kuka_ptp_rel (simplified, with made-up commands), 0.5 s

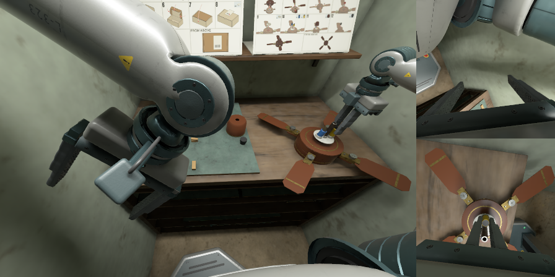R joints 92 85 -84 99 -89 98 114, 472 -615 131, -1 0 -100, -99 17 1, 20. L joints 130 4 -96 135 -40 102 -80, 276 147 290, 2 71 -70, 30 67 68, 128. Torso joints 709. Base. Camera 132 -19 554, 67 -13 -73, -19 -98 0

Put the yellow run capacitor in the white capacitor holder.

R: PTP_REL {A1 -0.08, A2 0.12, A3 0.12, A4 0.76, A5 0.07, A6 0.01, A7 0.64}
R: GRIP(0.3)
L: PTP_REL {A1 0.02, A2 0.04, A3 0.02, A4 0.10, A5 0.01, A6 -0.05, A7 0.04}
